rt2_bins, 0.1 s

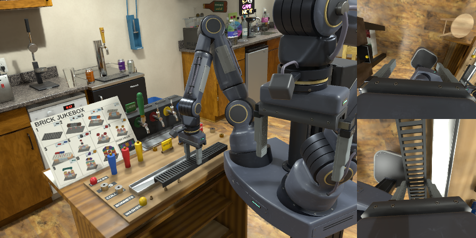R 250 -263 82, 0 0 -100, 37 -93 0, 53. L 330 370 429, 0 0 -100, 42 -91 0, 110. Base. Camera 630 677 674, -31 -87 -38, -93 36 -8

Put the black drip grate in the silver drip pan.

0 143 119 127 128 128 128 159 127 129 128 128 128 128 0 128 128 128
